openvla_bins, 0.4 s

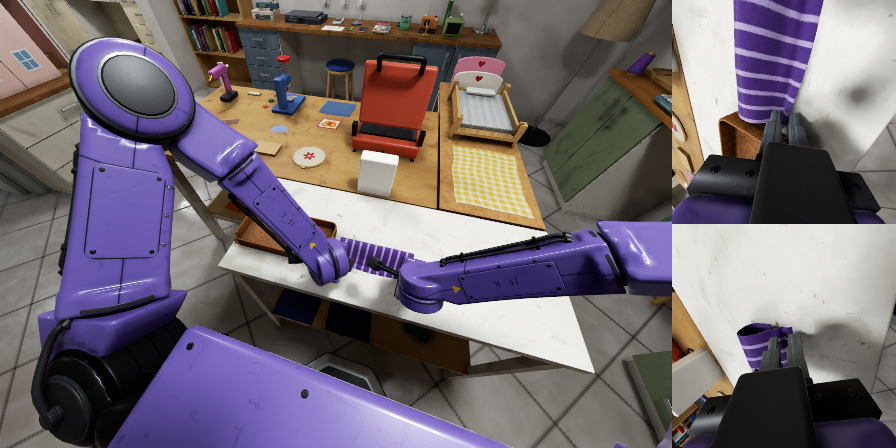R 182 140 603, 14 14 98, -25 96 -11, 13. L 7 103 633, 13 15 98, -24 96 -12, 12. Base. Camera 596, 0 -60 -80

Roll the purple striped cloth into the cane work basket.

172 117 84 86 118 136 52 161 97 98 89 119 134 98 128 128 128
